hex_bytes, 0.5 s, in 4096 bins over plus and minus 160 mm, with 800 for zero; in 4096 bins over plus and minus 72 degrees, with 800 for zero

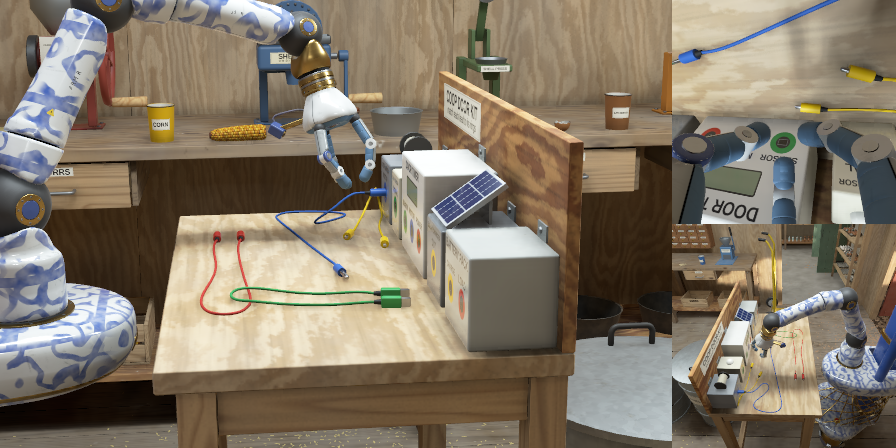R 20 355 1803, 32 91 -25, 55 4 83, 26, tips 0 -21 147, 18 11 146, -18 11 147. Base. Camera 474, 0 23 97, 100 1 0

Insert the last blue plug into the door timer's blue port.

5E9323A9C8CF8CDA98D13800800800800800800800800800800800800
